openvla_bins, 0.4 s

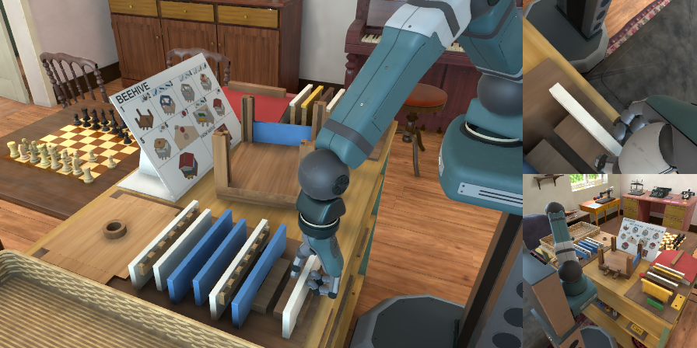R 65 185 740, -56 56 61, 74 67 7, 10, tips 17 45 122, 23 68 96, 5 71 101. Base. Camera 611, 0 -85 -53

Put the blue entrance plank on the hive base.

124 89 106 128 128 128 26 128 128 128 128 128 128 128 128 128 128 128 128
